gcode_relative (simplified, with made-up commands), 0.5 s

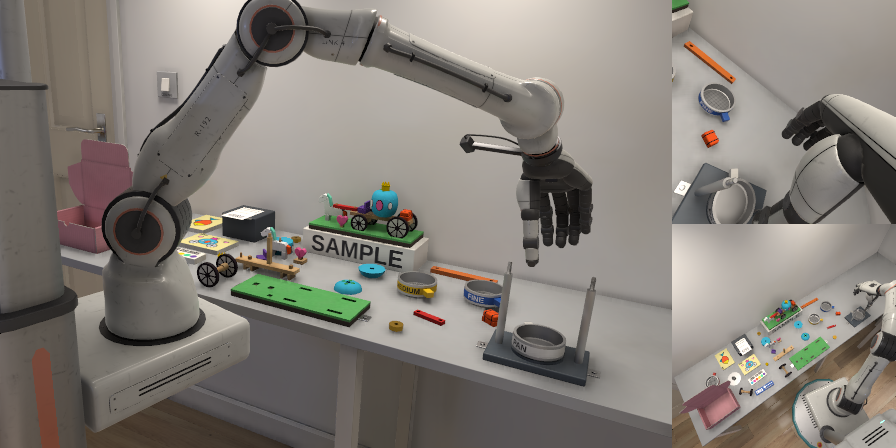R 594 -454 215, 2 -16 -99, 100 8 0, 116, tips 21 -3 177, 30 135 178, 6 135 178, -18 136 173, -39 137 151. Base. Camera -429 -768 532, 75 59 -28, 63 -78 5

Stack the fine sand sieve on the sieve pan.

G91 G1 X62.8 Y65.7 Z3.1 A-0.5 B-0.1 C-0.6 S116.5
